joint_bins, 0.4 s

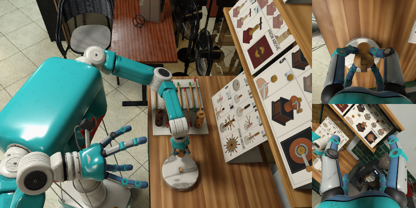R joints 80 74 -12 119 -94 72 -49, 422 -204 1489, 78 58 -24, 58 -81 -8, 126, tips 0 -73 123, 72 0 123, 0 72 123, -72 0 123. L joints 64 29 -56 87 60 -101 -55, 501 131 968, 11 10 -99, 45 88 14, 38, tips 0 26 123, 26 0 123, 0 -26 123, -26 0 123. Torso joints 526. Base. Camera 543 -461 2054, -17 59 -79, 95 31 2

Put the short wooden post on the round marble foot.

128 128 128 128 128 128 128 255 128 128 128 128 128 128 128 128 128 128 128 128 148 86 136 55 140 140 115 47 128 128 128 128 128 128 128 128 128 128 128 128 128 128 128 128
